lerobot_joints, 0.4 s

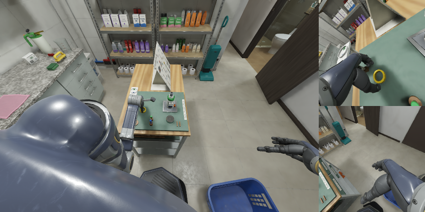R joints 67 35 -47 125 43 -104 62, 436 -262 300, 17 57 -80, 79 -57 -23, 96, tips 15 -12 123, 21 106 124, 4 106 125, -13 107 122, -28 104 102. L joints 59 5 -33 97 -6 -66 15, 440 406 69, 0 0 -100, -77 -64 0, 68, tips 15 -5 124, 24 -88 125, 6 -88 125, -10 -40 66, -21 -39 60. Torso joints 734. Head 32 53. Camera 102 33 727, 50 32 -80, 53 -85 -1
{"right_j1.pos": 67.4, "right_j2.pos": 35.1, "right_j3.pos": -47.0, "right_j4.pos": 125.3, "right_j5.pos": 43.0, "right_j6.pos": -103.6, "right_j7.pos": 61.5, "right_grip.pos": 100, "right_thumb_x.pos": 14.9, "right_thumb_y.pos": -12.0, "right_thumb_z.pos": 123.1, "right_index_x.pos": 21.1, "right_index_y.pos": 105.6, "right_index_z.pos": 124.2, "right_middle_x.pos": 3.9, "right_middle_y.pos": 106.3, "right_middle_z.pos": 125.3, "right_ring_x.pos": -12.5, "right_ring_y.pos": 106.7, "right_ring_z.pos": 121.6, "right_little_x.pos": -28.2, "right_little_y.pos": 104.4, "right_little_z.pos": 102.2, "left_j1.pos": 59.2, "left_j2.pos": 5.4, "left_j3.pos": -33.0, "left_j4.pos": 97.5, "left_j5.pos": -6.0, "left_j6.pos": -66.1, "left_j7.pos": 15.4, "left_grip.pos": 70, "left_thumb_x.pos": 15.2, "left_thumb_y.pos": -5.1, "left_thumb_z.pos": 124.5, "left_index_x.pos": 23.9, "left_index_y.pos": -87.9, "left_index_z.pos": 125.4, "left_middle_x.pos": 5.9, "left_middle_y.pos": -87.5, "left_middle_z.pos": 125.2, "left_ring_x.pos": -10.2, "left_ring_y.pos": -40.5, "left_ring_z.pos": 65.6, "left_little_x.pos": -21.2, "left_little_y.pos": -38.9, "left_little_z.pos": 59.6, "t1.pos": 733.9, "pan.pos": 32.0, "tilt.pos": 53.2}

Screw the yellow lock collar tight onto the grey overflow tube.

{"right_j1.pos": 67.4, "right_j2.pos": 35.1, "right_j3.pos": -47.0, "right_j4.pos": 125.3, "right_j5.pos": 43.0, "right_j6.pos": -103.6, "right_j7.pos": 61.5, "right_grip.pos": 100, "right_thumb_x.pos": 14.9, "right_thumb_y.pos": -12.0, "right_thumb_z.pos": 123.1, "right_index_x.pos": 21.1, "right_index_y.pos": 105.6, "right_index_z.pos": 124.2, "right_middle_x.pos": 3.9, "right_middle_y.pos": 106.3, "right_middle_z.pos": 125.3, "right_ring_x.pos": -12.6, "right_ring_y.pos": 106.7, "right_ring_z.pos": 121.6, "right_little_x.pos": -28.2, "right_little_y.pos": 104.3, "right_little_z.pos": 102.2, "left_j1.pos": 59.0, "left_j2.pos": 3.5, "left_j3.pos": -32.5, "left_j4.pos": 93.4, "left_j5.pos": -7.2, "left_j6.pos": -60.5, "left_j7.pos": 15.8, "left_grip.pos": 57, "left_thumb_x.pos": 15.2, "left_thumb_y.pos": -11.0, "left_thumb_z.pos": 124.5, "left_index_x.pos": 23.8, "left_index_y.pos": -79.9, "left_index_z.pos": 125.4, "left_middle_x.pos": 5.9, "left_middle_y.pos": -79.6, "left_middle_z.pos": 125.3, "left_ring_x.pos": -10.3, "left_ring_y.pos": -40.6, "left_ring_z.pos": 65.4, "left_little_x.pos": -20.9, "left_little_y.pos": -38.8, "left_little_z.pos": 59.6, "t1.pos": 733.9, "pan.pos": 31.9, "tilt.pos": 53.2}
